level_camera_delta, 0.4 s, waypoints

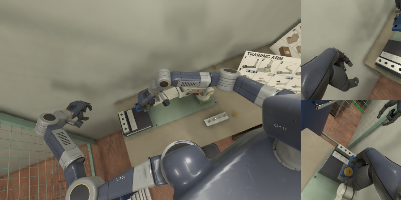R -114 782 305, 1 100 1, -95 1 -32, 18, tips 14 23 125, 15 70 126, 6 43 72, -10 40 63, -22 40 58. L -423 702 246, 0 100 0, -17 0 -98, 21, tips 15 -22 124, 15 -72 125, 6 -43 74, -10 -40 66, -22 -39 60. Base. Camera 1065, -12 91 40, 99 13 0

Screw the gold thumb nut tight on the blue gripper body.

R498499500499426500500t501500500i500499500m500501502r500500503l500500501 L500500500500500500501t500500500i500500500m500500500r500500500l501500499 B500500500
